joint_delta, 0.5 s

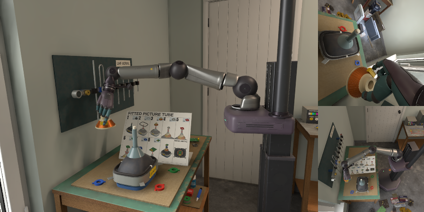R joints 9 75 65 34 142 -74 78, 752 152 299, 39 -12 -91, -35 90 -27, 45, tips 15 7 124, 17 90 126, 7 45 62, -10 43 56, -22 42 51. Torso joints 819. Base. Camera 243 1130 552, 22 -96 -18, -98 -22 -3

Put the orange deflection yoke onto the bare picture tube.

R530459580560496368330485t504544490i502456491m500500500r500500500l501499501 B500500500
